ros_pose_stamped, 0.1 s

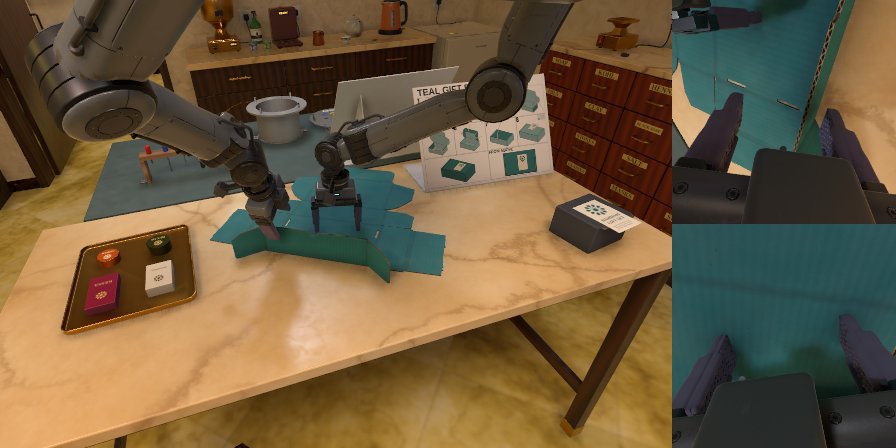R 420 -84 815, 0 0 -100, -66 -75 0, 94. L 457 66 888, 21 -37 -91, -45 78 -42, 70. Base. Camera -209 485 1402, 61 -55 -57, -69 -72 -4
right_pose: {position: {x: 0.4199, y: -0.0838, z: 0.8148}, orientation: {x: -0.935, y: 0.353, z: -0.002, w: 0.000}}
right_gripper: {position: 0.0938}
left_pose: {position: {x: 0.4573, y: 0.0658, z: 0.8881}, orientation: {x: -0.253, y: 0.943, z: -0.210, w: 0.056}}
left_gripper: {position: 0.0699}
base: {forward: 0.0000, left: 0.0000, turn_left: 0.000}

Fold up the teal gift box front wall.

right_pose: {position: {x: 0.4138, y: -0.0876, z: 0.8048}, orientation: {x: -0.934, y: 0.357, z: -0.001, w: 0.000}}
right_gripper: {position: 0.0940}
left_pose: {position: {x: 0.4552, y: 0.0663, z: 0.8865}, orientation: {x: -0.253, y: 0.943, z: -0.209, w: 0.055}}
base: {forward: 0.0000, left: -0.0001, turn_left: 0.000}
